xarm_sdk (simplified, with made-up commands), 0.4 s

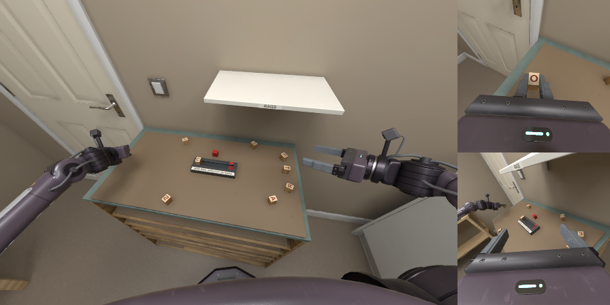R 415 -290 1136, 66 69 -31, 63 -73 -28, 110. L 657 426 978, 81 14 -57, 17 -99 0, 21. Base. Camera 133 -7 1480, 67 -6 -74, -9 -100 0
right.set_servo_cartesian([414.5, -289.8, 1136.1, -137.7, -65.5, 1.3])
right.set_gripper_position(850)
left.set_servo_cartesian([657.1, 425.9, 978.0, 179.8, -55.6, 10.0])
left.set_gripper_position(162)
base.move(0.0, 0.0, 0.0)

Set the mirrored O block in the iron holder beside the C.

right.set_servo_cartesian([414.8, -290.4, 1135.7, -137.6, -65.5, 1.2])
left.set_servo_cartesian([640.4, 331.1, 983.2, 179.8, -55.8, 3.8])
left.set_gripper_position(131)
base.move(-0.1, 0.1, 0.0)
